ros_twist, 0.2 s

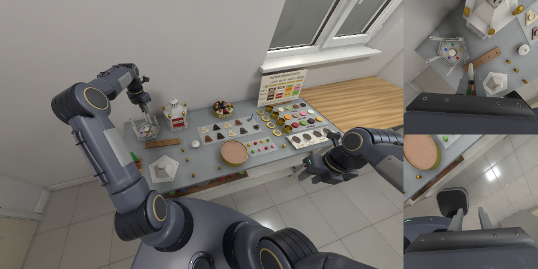R 301 -309 314, 0 0 -100, 0 -100 0, 35. L 530 469 269, 0 0 -100, -22 -97 0, 13. Base. Head 14 52. Camera 45 18 787, 60 15 -79, 24 -97 0

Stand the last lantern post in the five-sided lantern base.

right_twist: {linear: {x: 0.000, y: 0.002, z: 0.000}, angular: {x: 0.00, y: 0.00, z: 0.00}}
right_gripper: {position: 0.035}
left_twist: {linear: {x: 0.011, y: 0.072, z: -0.034}, angular: {x: 0.03, y: 0.01, z: 0.14}}
left_gripper: {position: 0.010}
cmd_vel: {linear: {x: 0.000, y: 0.000}, angular: {z: 0.00}}
head: {pan: 0.00, tilt: 0.00}
